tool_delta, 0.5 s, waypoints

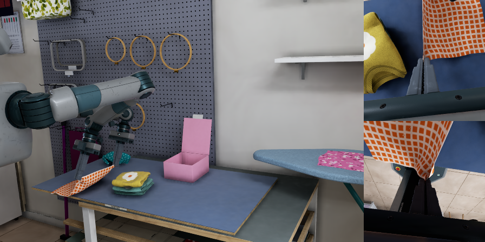R -498 552 1552, -28 89 -36, 85 5 -52, 2. L -357 554 1727, -24 93 -29, -85 -6 52, 1. Base. Camera 657, -1 20 98, 100 4 0

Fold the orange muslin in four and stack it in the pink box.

R489482490494506501498 L506526488504498500499 B500500500
